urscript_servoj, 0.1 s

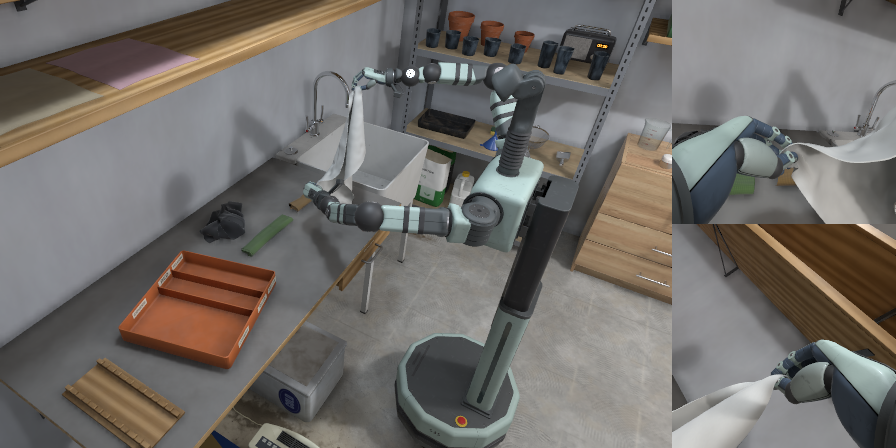R joints 152 28 37 89 7 3 -37, 658 -119 1369, 64 28 -71, 66 28 70, 0, tips 14 39 102, 19 46 104, 5 42 105, -10 40 102. L joints 94 31 52 75 -17 8 -11, 698 71 1033, 27 -85 -46, -96 -21 -18, 0, tips 15 -39 102, 20 -49 105, 3 -37 104, -10 -38 102. Torso joints 788. Base. Camera -105 1323 2039, 39 -68 -62, -86 -52 3
servoj([2.6486, 0.4924, 0.6413, 1.5476, 0.1305, 0.0585, -0.6510]) # right
rq_move(255) # right
set_thumb([0.014, 0.039, 0.102]) # right
set_index([0.019, 0.046, 0.104]) # right
set_middle([0.005, 0.042, 0.105]) # right
set_ring([-0.010, 0.040, 0.102]) # right
servoj([1.6465, 0.5441, 0.9078, 1.3024, -0.2987, 0.1347, -0.1886]) # left
rq_move(255) # left
set_thumb([0.015, -0.039, 0.102]) # left
set_index([0.020, -0.049, 0.105]) # left
set_middle([0.003, -0.037, 0.104]) # left
set_ring([-0.010, -0.038, 0.102]) # left
set_torso([0.788])
set_base([0.000, 0.000, 0.0000])

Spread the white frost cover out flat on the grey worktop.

servoj([2.6629, 0.5464, 0.6115, 1.6018, 0.1076, 0.0609, -0.6876]) # right
set_thumb([0.017, 0.066, 0.084]) # right
set_index([0.016, 0.030, 0.096]) # right
set_middle([0.004, 0.030, 0.099]) # right
servoj([1.7610, 0.5981, 0.8476, 1.3826, -0.2408, 0.1076, -0.2581]) # left
set_thumb([0.018, -0.067, 0.084]) # left
set_index([0.016, -0.027, 0.094]) # left
set_middle([0.005, -0.029, 0.099]) # left
